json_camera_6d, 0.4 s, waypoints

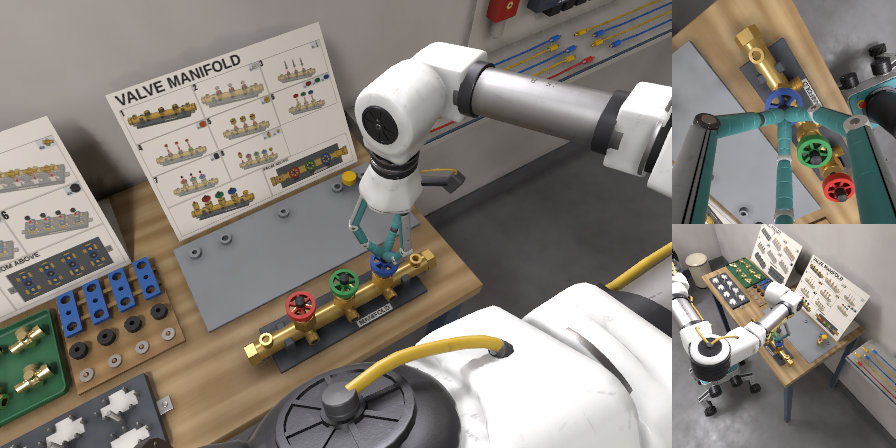R 79 43 745, 3 59 81, -54 69 -48, 0, tips 0 -6 199, 6 3 200, -4 3 200. Base. Camera 769, -3 -59 -81
{"arm": {"position": [0.079, 0.043, 0.745], "rotation": [0.841, 0.421, -0.341, -0.540, 0.691, -0.480], "gripper": 0.000, "thumb": [0.000, -0.006, 0.199], "index": [0.006, 0.003, 0.200], "middle": [-0.004, 0.003, 0.200]}, "base": [0.000, 0.000, 0.000]}

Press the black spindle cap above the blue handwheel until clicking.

{"arm": {"position": [0.079, 0.049, 0.752], "rotation": [0.840, 0.421, -0.341, -0.541, 0.689, -0.482], "gripper": 0.000, "thumb": [0.000, 0.000, 0.198], "index": [-0.001, 0.000, 0.197], "middle": [0.002, -0.001, 0.197]}, "base": [0.000, 0.000, 0.000]}
